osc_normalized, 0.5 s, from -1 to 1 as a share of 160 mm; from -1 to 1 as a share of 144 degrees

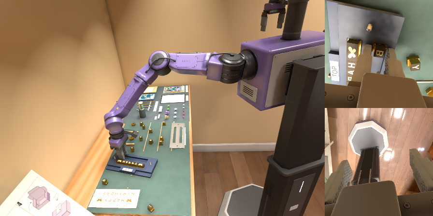R 376 -195 498, 0 0 -100, 0 -100 0, 94. L 197 742 46, 0 0 -100, 83 -55 0, 24. Base. Camera -594 673 729, 85 -18 -50, -26 -96 -11

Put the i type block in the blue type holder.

[0.000, 0.000, 0.000, 0.000, 0.000, 0.000, -1.00, 0.195, -0.131, 0.138, -0.001, 0.000, 0.020, 0.40, 0.000, 0.000, 0.000]
